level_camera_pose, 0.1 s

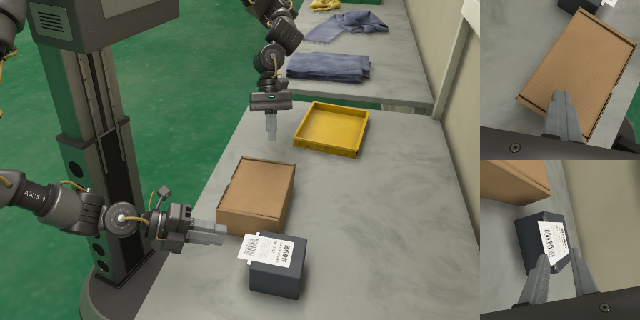R -45 633 634, 96 28 7, 28 -96 -7, 26. L 88 570 943, 5 85 -53, -100 0 -9, 0. Base. Camera 750, 0 57 82, 100 0 0
R489658409596528507528404493026 L522642486505585447400500491000 B500500500

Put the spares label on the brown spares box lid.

R492665409599515507516401496026 L522643486
